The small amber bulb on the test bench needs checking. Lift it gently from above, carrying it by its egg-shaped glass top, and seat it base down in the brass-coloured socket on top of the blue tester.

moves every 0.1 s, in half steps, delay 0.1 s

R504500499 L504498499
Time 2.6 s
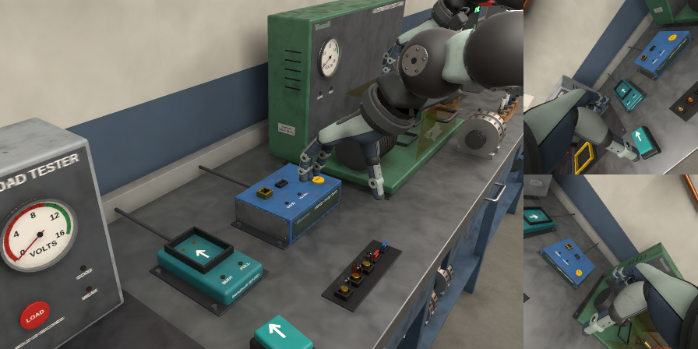C528 R572561465501600500422501562081t513490603i518589604m503590605r489590602e651541430 L527571379500600499578500437081t513510603i518411604m503411605r489410602e606537362

L502500502
L497504505504500499500
L490514510508500499500e491500494
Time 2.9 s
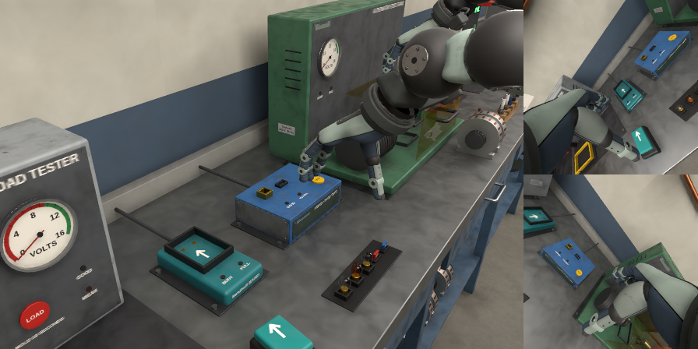C528 R572561465501600500422501562081t513490603i518589604m503590605r489590602e651541430 L527571379500600500578500437081t513510603i518411604m503411605r489410602e606537362

L481524518512500498500e488498488
R502498500 L476534525516500497500e483498485
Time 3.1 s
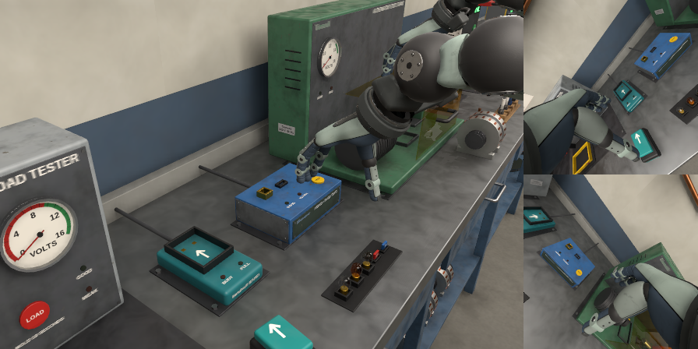C528 R572561465501600500422501562081t513490603i518589604m503590605r489590602e651541430 L524574382501600505578502437081t513510603i518411604m503411605r489410602e605536360

L471544532520500496500e478500480
L472554538520500498500e475500476
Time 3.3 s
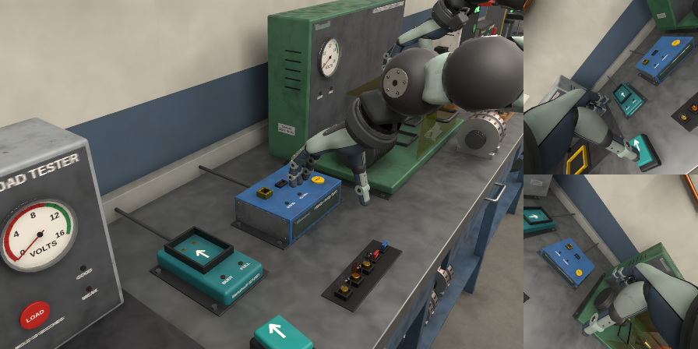C528 R572561465501600500422501562081t513490603i518589604m503590605r489590602e651541430 L522577384502600510578504438081t513510603i518411604m503411605r489410602e602536358

L475564543520500496500e475500474
L482572548520498496500e472500470
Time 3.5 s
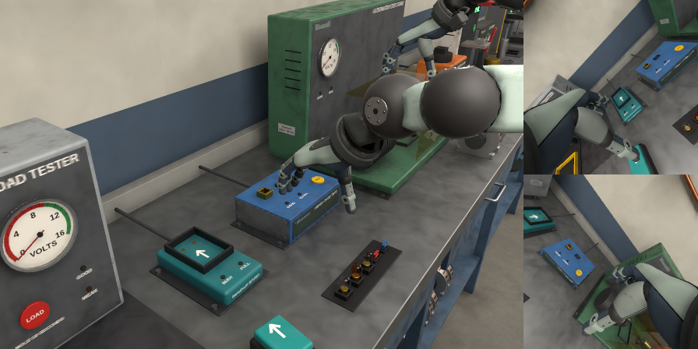C528 R572561465501600500422501562081t513490603i518589604m503590605r489590602e651541429 L518583389504598517578508438081t513510603i518411604m503411605r489410602e600536355

L493576552518498497500e472502466
L506578554512498498500e471502465
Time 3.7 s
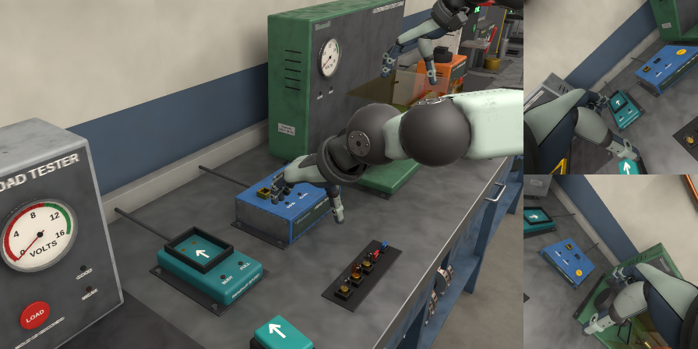C528 R572561465501600500422501562081t513490603i518589604m503590605r489590602e651541430 L516591394505597525578511439081t513510603i518411604m503410605r489410602e597536351

L515574552506498501500e471504465
L525568548503500504500e471506463
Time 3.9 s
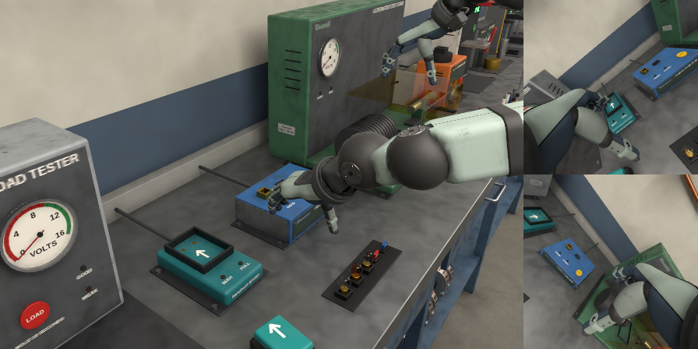C528 R571561465501600500422501562081t513490603i518589604m503590605r489590602e651541430 L517602402506596529579513440081t513510603i518411604m503410605r489410602e594537347

L530560541499500506500e469508461
L533548535496502511500e471510461
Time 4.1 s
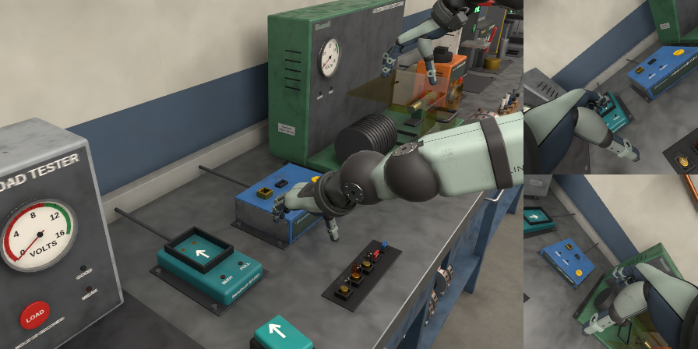C528 R572561465501600500422501562081t513490603i518589604m503590605r489590602e651541429 L519607406505595529579514440081t513510603i518411604m503410605r489410602e591537343

L535534526492504514500e473510462
L536520520489504516500e475510464
